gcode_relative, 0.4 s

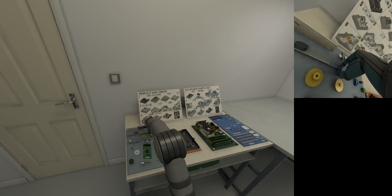R 603 10 19, 0 0 -100, 95 -32 0, 3, tips 13 27 104, 13 49 105, 5 37 61. Base. Camera 30 142 629, 87 -16 -46, -18 -98 0

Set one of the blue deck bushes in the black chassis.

G91 G1 X-0.5 Y-1.6 Z8.1 A0.0 B0.0 C0.0 S0.0
M100 (thumb) 0.8 5.6 -1.4
M100 (index) 1.1 -3.3 -1.8
M100 (middle) 0.0 0.1 -2.8
